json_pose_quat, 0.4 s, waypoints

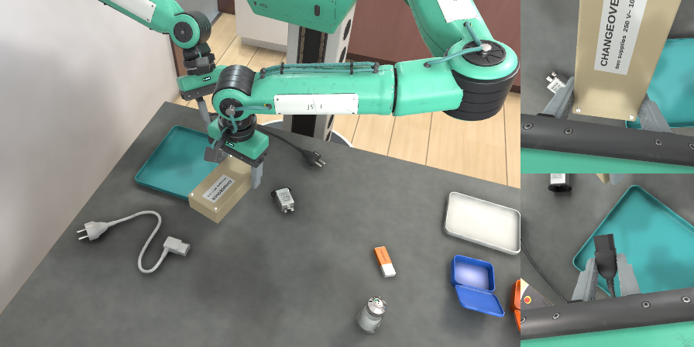R 472 -27 111, 30 39 -87, 80 -60 0, 25. L 570 88 105, 1 -1 -100, -14 -99 1, 72. Camera 1025 367 745, -57 -29 -77, -45 89 0
{"right": {"position": [0.472, -0.027, 0.111], "rotation": [0.112, -0.864, -0.434, -0.228], "gripper": 0.025}, "left": {"position": [0.570, 0.088, 0.105], "rotation": [0.004, 0.998, -0.068, 0.005], "gripper": 0.072}}

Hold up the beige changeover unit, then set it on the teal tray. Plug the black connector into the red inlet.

{"right": {"position": [0.489, -0.078, 0.123], "rotation": [0.119, -0.845, -0.472, -0.223], "gripper": 0.000}, "left": {"position": [0.524, 0.058, 0.115], "rotation": [0.003, 0.978, -0.208, 0.007], "gripper": 0.062}}
